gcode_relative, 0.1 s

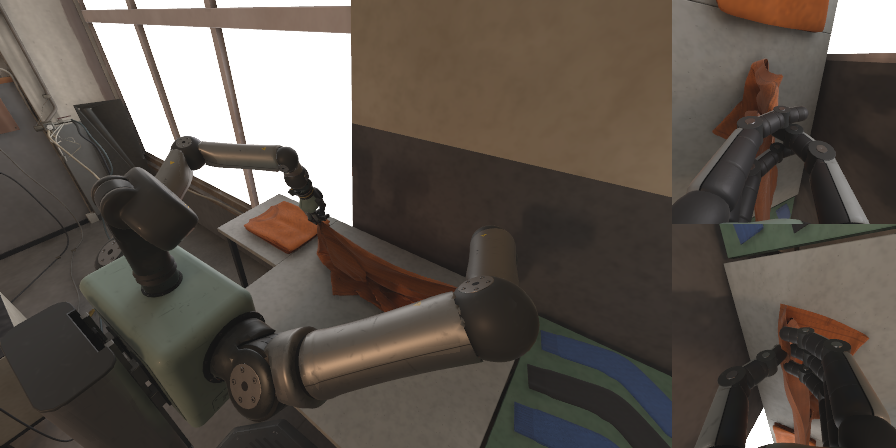R 624 -464 229, 38 1 -93, -92 6 -38, 0, tips 0 -5 143, 23 5 144, 0 12 147, -23 6 145. L 664 140 251, 43 0 -90, 90 -6 43, 0, tips 0 -7 141, 23 15 138, 0 -19 152, -23 13 138. Base. Camera -70 -500 924, 64 50 -59, 59 -81 -4

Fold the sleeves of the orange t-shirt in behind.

T1 G91 G1 X-7.4 Y0.3 Z-5.5 A0.0 B0.0 C0.0 S0.2
T2 G91 G1 X-7.5 Y0.0 Z-6.0
